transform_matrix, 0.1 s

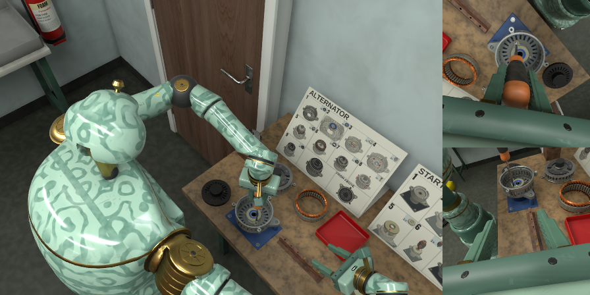R 396 -377 223, -1 88 -48, 100 1 -1, 60. L 381 -122 237, 2 1 -100, -51 86 0, 29. Base. Camera -71 -521 1283, 38 47 -80, 76 -65 -3
right matrix: 0.004 1.000 -0.010 0.396 0.481 0.007 0.877 -0.377 0.877 -0.008 -0.481 0.223; gripper: 0.060
left matrix: -0.863 -0.505 0.023 0.381 -0.505 0.863 0.009 -0.122 -0.024 -0.004 -1.000 0.237; gripper: 0.029
base: 0.000 0.000 0.000

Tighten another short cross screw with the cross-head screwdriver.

right matrix: 0.004 1.000 -0.010 0.396 0.482 0.007 0.876 -0.376 0.876 -0.009 -0.482 0.223
left matrix: -0.543 -0.839 0.019 0.386 -0.839 0.544 0.018 -0.118 -0.026 -0.006 -1.000 0.242; gripper: 0.000
